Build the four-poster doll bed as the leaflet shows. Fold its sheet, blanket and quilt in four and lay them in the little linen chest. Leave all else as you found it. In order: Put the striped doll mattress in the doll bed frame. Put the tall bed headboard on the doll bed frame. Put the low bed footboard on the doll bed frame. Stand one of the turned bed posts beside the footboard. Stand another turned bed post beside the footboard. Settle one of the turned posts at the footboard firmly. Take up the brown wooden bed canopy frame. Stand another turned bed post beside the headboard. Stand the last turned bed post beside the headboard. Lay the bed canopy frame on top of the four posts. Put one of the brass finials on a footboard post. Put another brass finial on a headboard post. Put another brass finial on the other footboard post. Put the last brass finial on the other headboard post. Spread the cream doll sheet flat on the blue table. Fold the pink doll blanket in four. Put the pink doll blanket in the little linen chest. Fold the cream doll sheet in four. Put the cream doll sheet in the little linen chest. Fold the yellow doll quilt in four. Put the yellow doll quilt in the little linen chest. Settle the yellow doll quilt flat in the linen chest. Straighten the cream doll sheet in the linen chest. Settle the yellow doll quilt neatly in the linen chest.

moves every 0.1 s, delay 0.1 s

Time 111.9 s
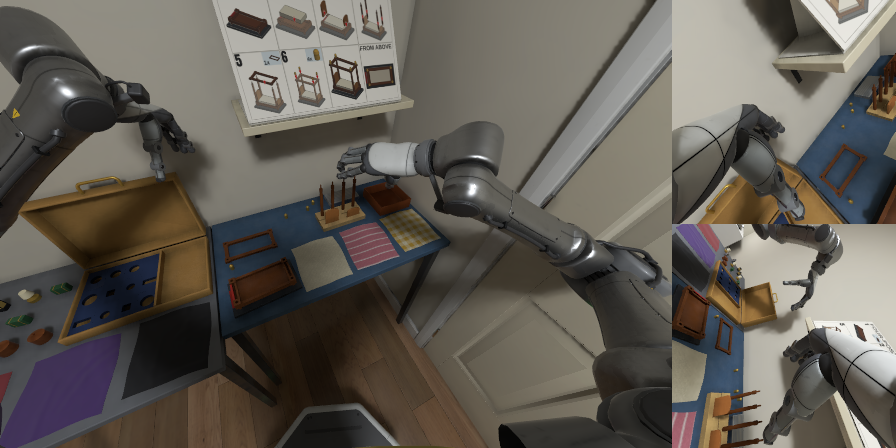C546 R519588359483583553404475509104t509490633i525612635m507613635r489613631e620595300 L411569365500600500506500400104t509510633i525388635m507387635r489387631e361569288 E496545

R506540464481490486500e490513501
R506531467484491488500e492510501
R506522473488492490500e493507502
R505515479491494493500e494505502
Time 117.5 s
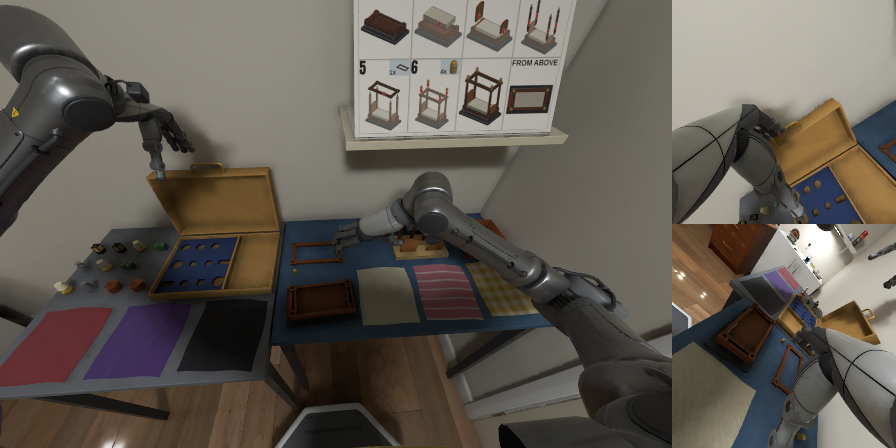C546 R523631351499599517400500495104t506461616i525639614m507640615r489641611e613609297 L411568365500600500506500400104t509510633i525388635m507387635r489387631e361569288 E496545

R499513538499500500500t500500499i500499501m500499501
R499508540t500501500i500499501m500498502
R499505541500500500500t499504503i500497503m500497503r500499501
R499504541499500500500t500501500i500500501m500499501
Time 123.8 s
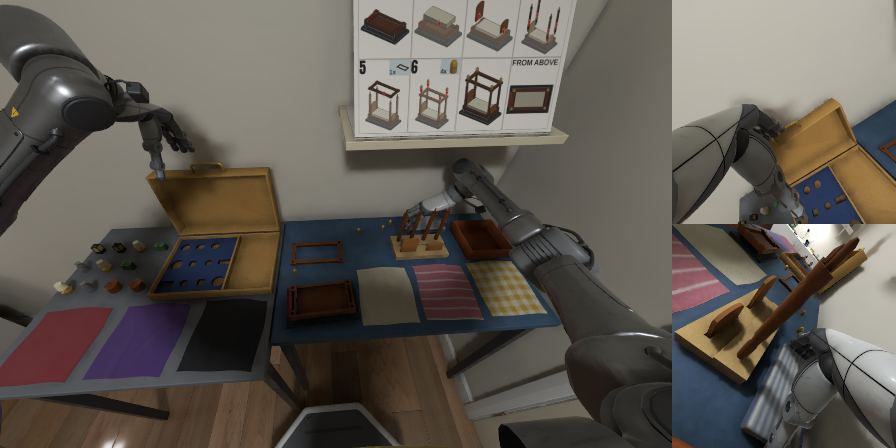C546 R585658400500599512400500494104t507472625i525624627m506624628r489623626e605595313 L411568365500600500506500400104t509510633i525388635m507387635r489387631e361569288 E496545

R500498498t498505502
R500492498t498505502
R500482499t498505502
R500472499t498505502
R499466498t497505502
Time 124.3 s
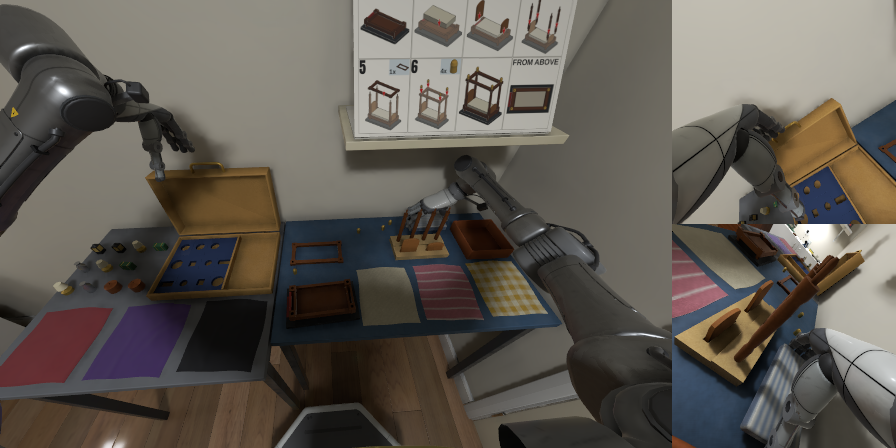C546 R585652399499599512400500494104t507472625i525624628m506624628r489623626e607593312 L411568365500600500506500400104t509510633i525388635m507387635r489387631e361569288 E496545

R493465498t497505502e508487501
R484468498t497505502
R473479497t497505502
R463491496t497505502
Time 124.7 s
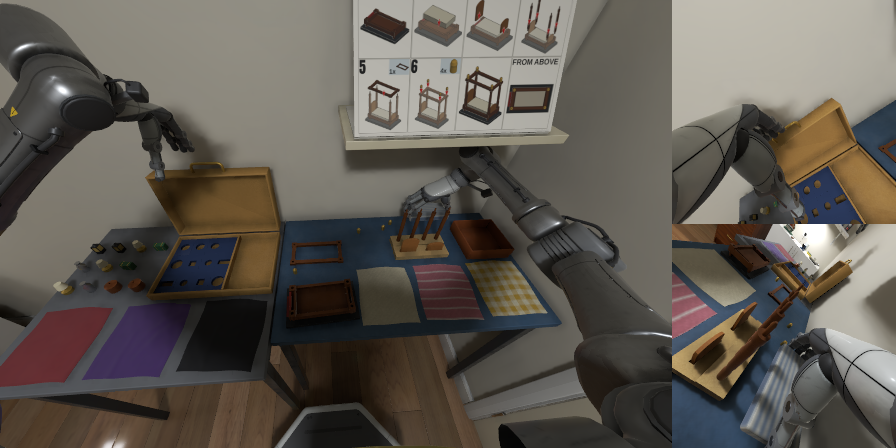C546 R579640399499599512400500494104t507471625i525624628m506624628r489622626e611590311 L411568365500600500506500400104t509510633i525388635m507387635r489387631e361569288 E496545

R458498496t497505502m500498501
R458499496t497505502
R459498496t497505502
R459498496t497505502r500494502
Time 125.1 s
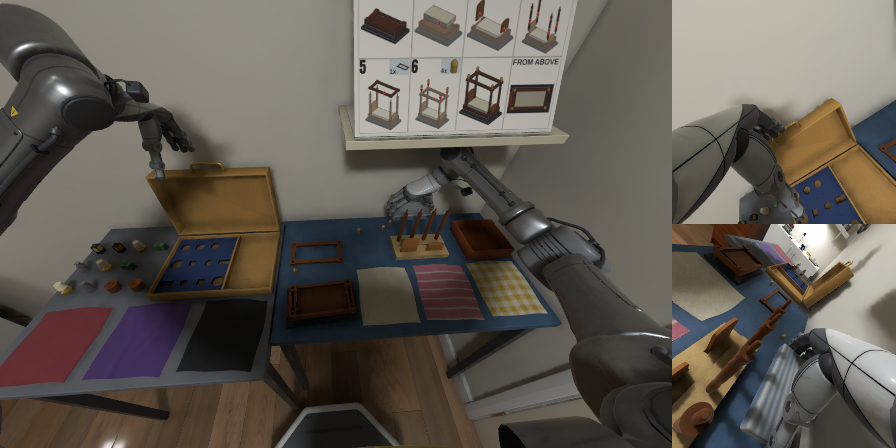C546 R562640398500599512400500494104t507471625i525624628m506624628r489622627e607594312 L411568365500600500506500400104t509510633i525388635m507387635r489387631e361569288 E496545

R459498496t497505502
R459499496t497505502
R459498496t497505502
R459498496t497505502
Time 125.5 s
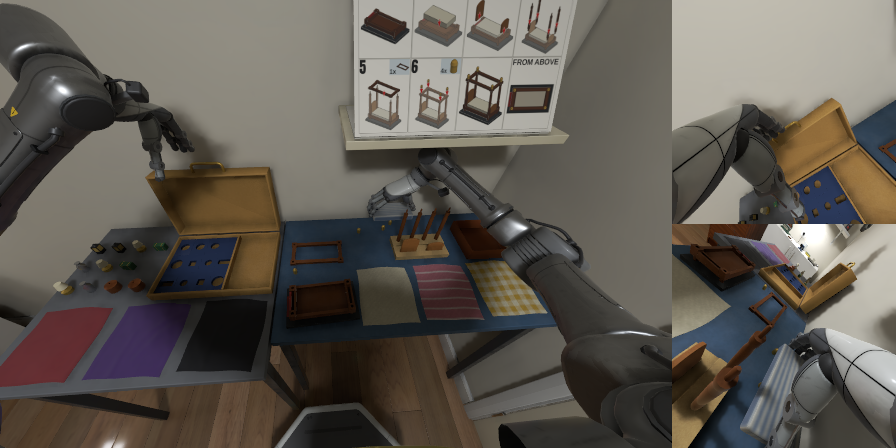C546 R545639397499599512400500494104t507471625i525624628m506624628r489622627e601596315 L411568365500600500506500400104t509510633i525388635m507387635r489387631e361569288 E496545

R459498496t497505502
R459498495t497505502
R461498490t497505502
R465498483t497505502
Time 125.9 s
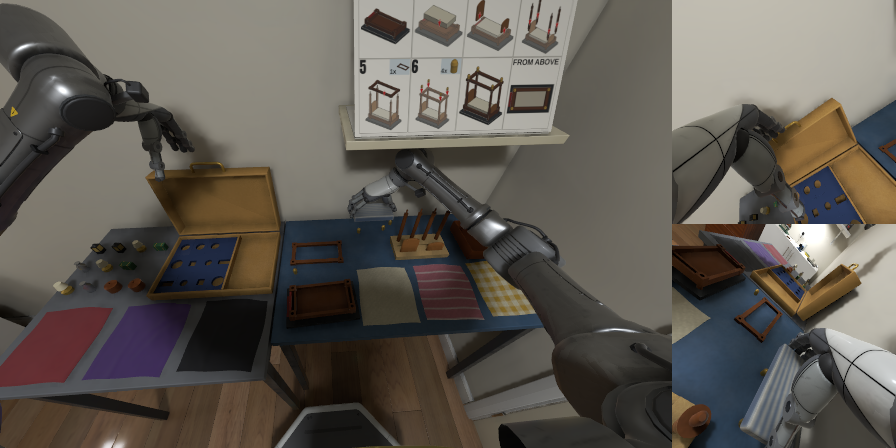C546 R529639395500599512400500494104t507471625i525624628m506624628r489622627e593599317 L411568365500600500506500400104t509510633i525388635m507387635r489387631e361569288 E496545

R473497473t497505502
R481496465t497505502m500497501
R489497460t497505502r500493502
R493497459t497505502
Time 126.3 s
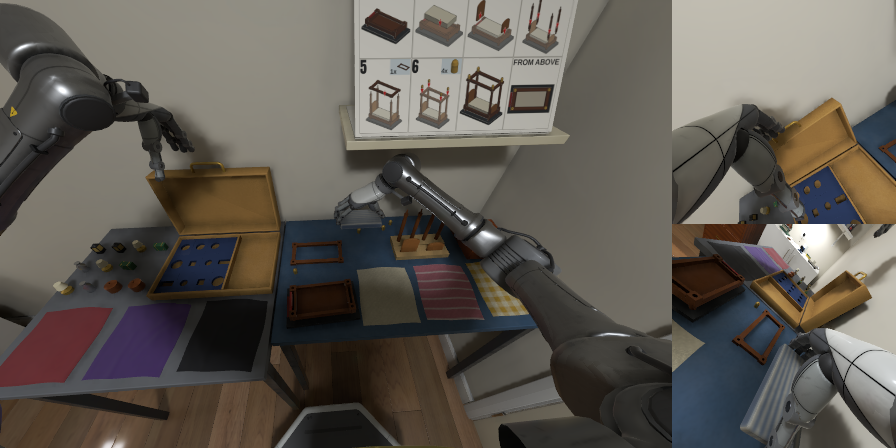C546 R519638383500599513400500494104t507471625i525624628m506623628r489622627e596604313 L411568365500600500506500400104t509510633i525388635m507387635r489387631e361569288 E496545

R495498459t497505502
R494498459t497505503r500494502
R494498459t497505503
R492497459t497505502
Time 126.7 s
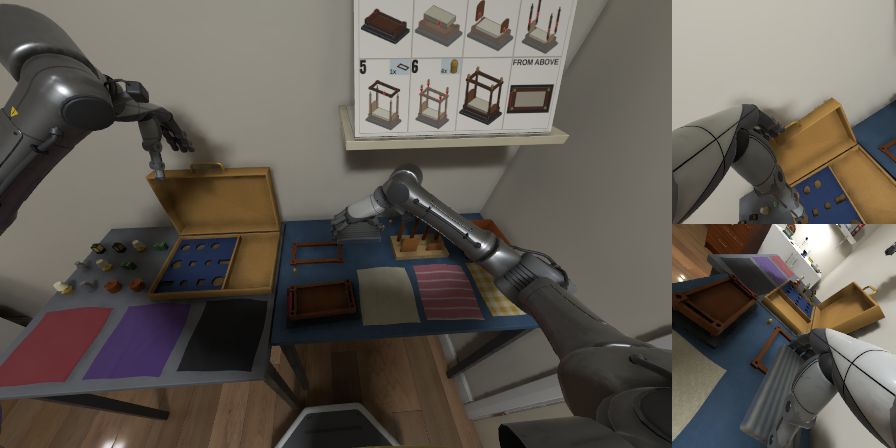C546 R516637367499599513400500495104t507473626i525625627m506624628r489623626e602609306 L411568365500600500506500400104t509510633i525388635m507387635r489387631e361569288 E496545

R489498460t497503501i499492504r500492503
R486499461t497503501
R483500463499499500500t497505502
R480500464499498500500t497505502
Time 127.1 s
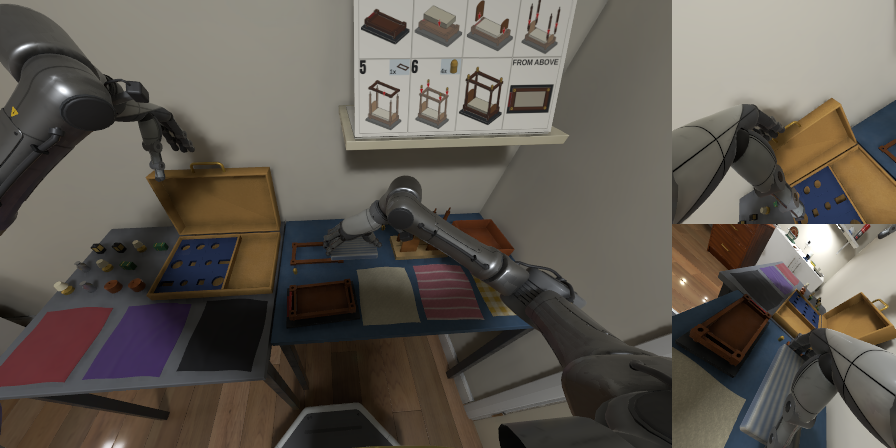C546 R511637351499599512400500494104t506471625i524624628m506623629r489622627e603613301 L411568365500600500506500400104t509510633i525388635m507387635r489387631e361569288 E496545

R478501465500497500500t497506502i500494502
R476502465t497506502m501498500
R476502466500498500500t497506502
R476501466499498501500t497505502
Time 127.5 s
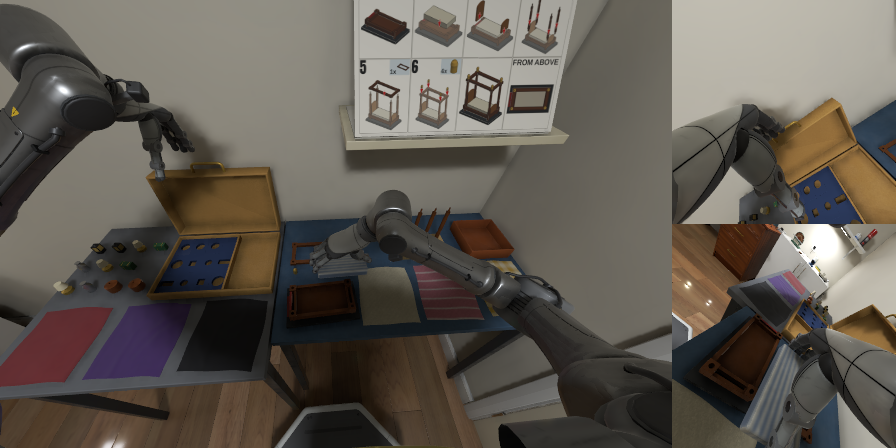C546 R501638337499599513400501491104t507472625i524624628m507623628r489622627e599618299 L411568365500600500506500400104t509510633i525388635m507387635r489387631e361569288 E496545

R477501467499498501500t497505502
R478502467499498500500t497505502i500493503m500497501
R481504472500498500500t497505502
R486507478t497505503m500498501
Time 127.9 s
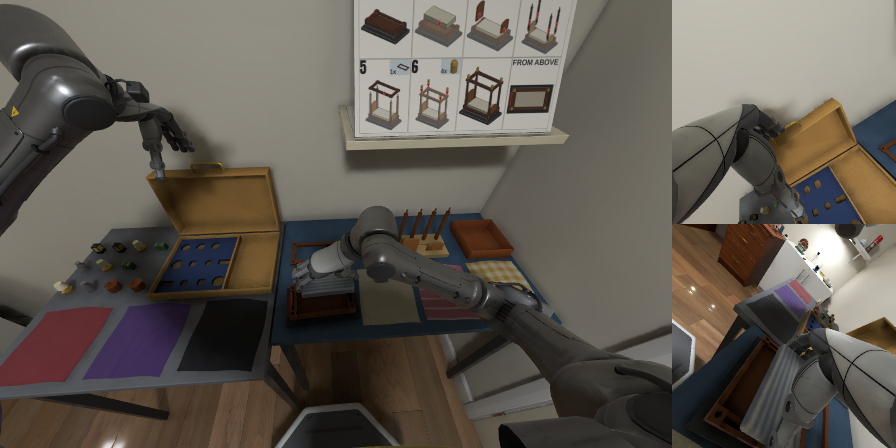C546 R492639325499599512401500489104t507472625i525624628m507623629r489622627e592623298 L411568365500600500506500400104t509510633i525388635m507387635r489387631e362569288 E496545

R492510487t497505502
R498511494t497505502
R501508499t497505502
Rt497505502
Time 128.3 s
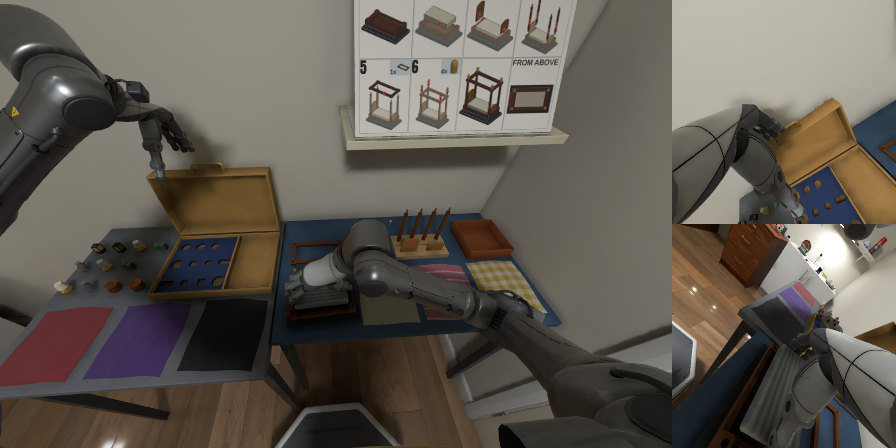C546 R489643322498599512401500488104t506471625i525624628m507623629r489622627e591626296 L411568365500600500506500400104t509510633i525388635m507387635r489387631e362569289 E496545

Rt497505502
R501499499t498506502
Rt498506502i499494502
Rt498506502
Rt497505502r500493502
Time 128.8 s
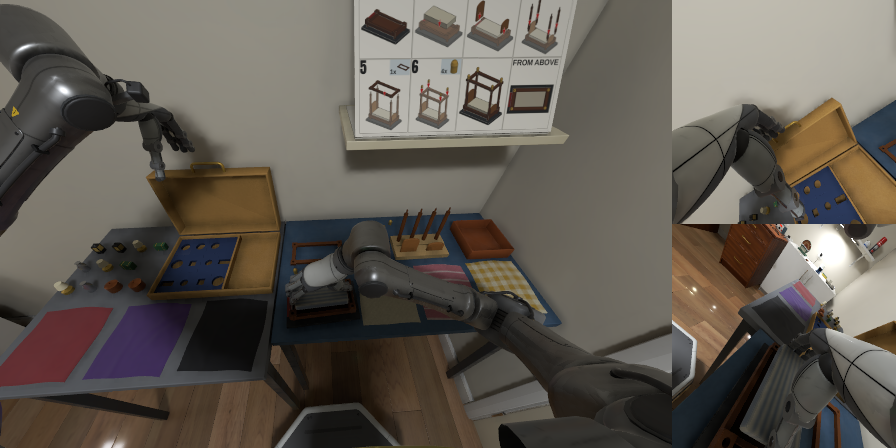C546 R489643322498599512401500488104t507473625i524624628m507623629r489622627e591626296 L411568365500600500506500400104t509510633i525388635m507387635r489387631e362569289 E496545

R502499500t497504502i500492503m500497501r500492503
Rt497504502
Rt497505502i500494502
Rt498506502m500498500
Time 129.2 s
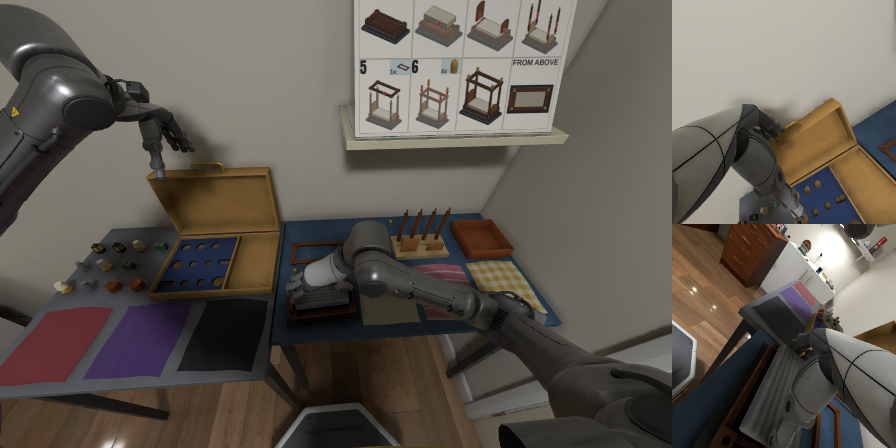C546 R490643322498599512401500488104t506471624i524623628m507623629r489621628e591626296 L411568365500600500506500400104t509510633i525388635m507387635r489387631e362569288 E496545

Rt498506502i500495502r500494502
R501501499t497506502
R501503498t497504502i500493503r500492502
R500504498t497504502
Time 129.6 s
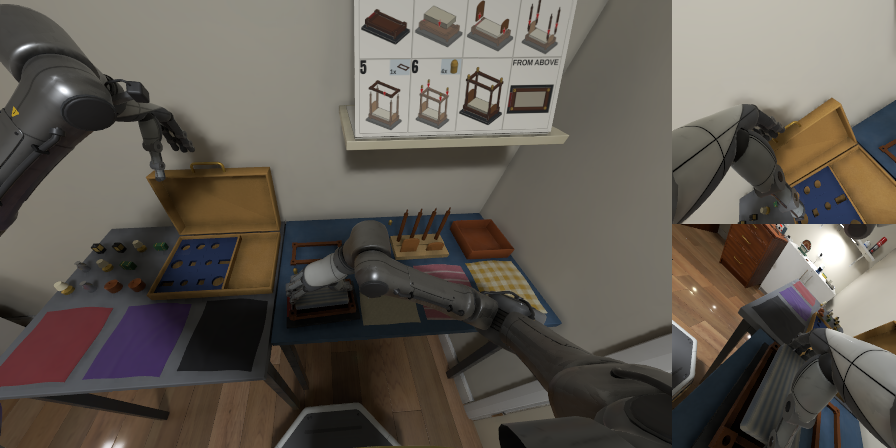C546 R490644322498599512401500488104t507473625i525624628m507624629r489622627e591626295 L411568365500600500506500400104t509510633i525388635m507387635r489387631e362569288 E496545

R500504499501500499500t497505502
R500504499t498506502i500495502r500494502
R501505499t498506502
R501505499t497505502
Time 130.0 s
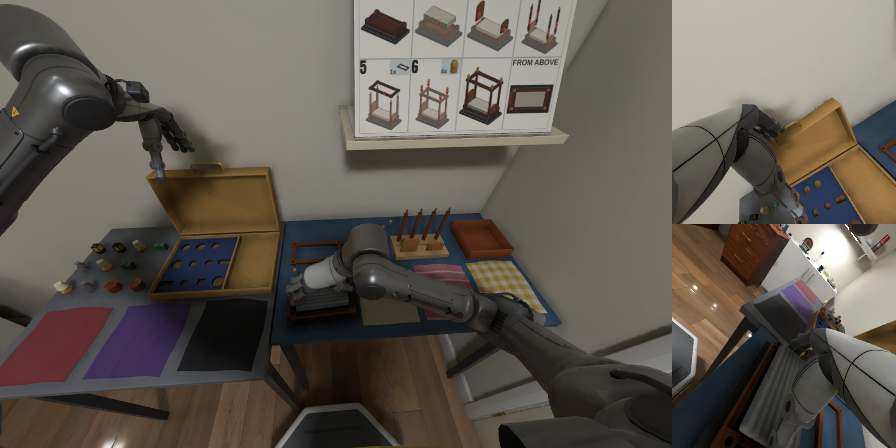C546 R489646322499599513401501488104t507472625i525624628m507623629r489622627e591627295 L411568365500600500506500400104t509510633i525388635m507387635r489387631e362569288 E496545

R501504499t497504502i500493503r501492503
R500504499t497504502
R501505499t497505502r500493502
R501505499t498506502i499495502r500494502
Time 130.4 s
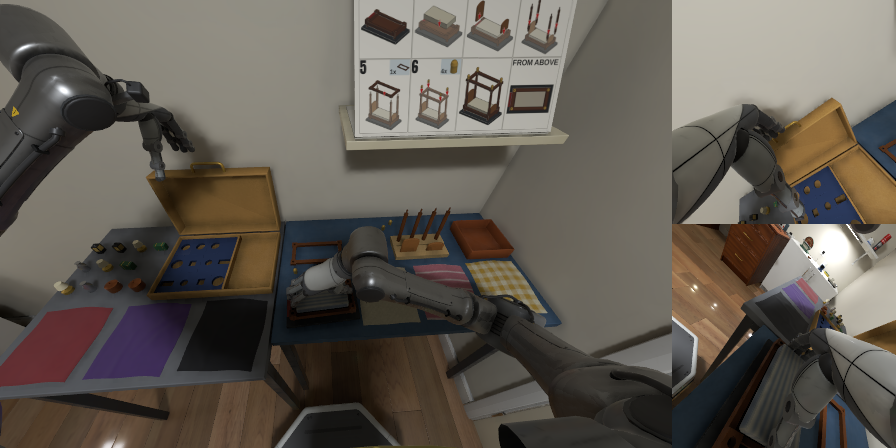C546 R489648322499599513401501488104t506471624i525623628m507623629r489621628e591627294 L411568365500600500506500400104t509510633i525388635m507387635r489387631e362569289 E496545

R501504499t498506502
R501504499t498506502
R501499499t497504502i500493503r500493502
Rt497504502
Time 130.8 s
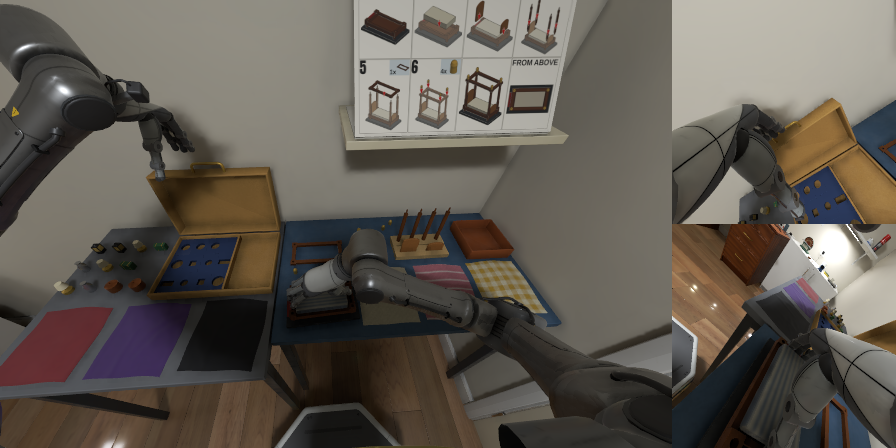C546 R489649322499599513401500488104t507473625i524624628m506624628r489622627e591628293 L411568365500600500506500400104t509510633i525388635m507387635r489387631e361569289 E496545

Rt497505502
Rt498506502
Rt498506502i500494502
Rt497505502
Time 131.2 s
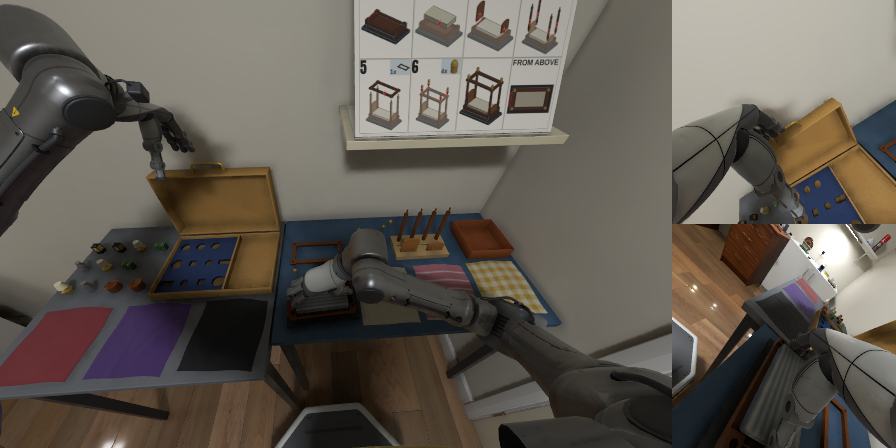C546 R489649322499599512401501488104t507472625i524624628m506623629r489622627e591628293 L411568365500600500506500400104t509510633i525388635m507387635r489387631e362569289 E496545

R501499499500500500500t498502501i500496501m500499500r500495502
Rt499500500i500499501r500499500
Rt500499500i500501500m500500499r500501500
Rm500501500r500501499
